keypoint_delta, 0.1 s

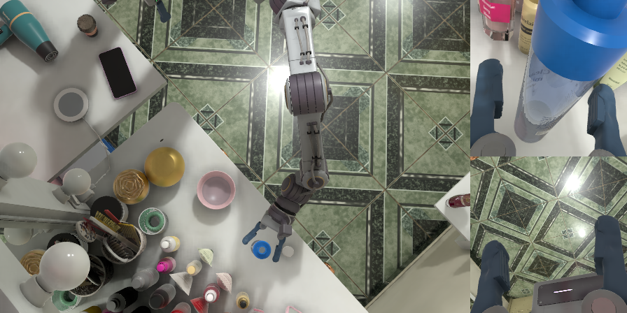R -183 1056 514, 0 100 0, -64 0 77, 72. L 67 1278 -35, -47 34 -81, -86 0 50, 72. Base. Camera 1378, 0 99 15, 100 0 0

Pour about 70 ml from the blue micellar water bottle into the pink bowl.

R500500500 L516496529500500500500500500 B500500500
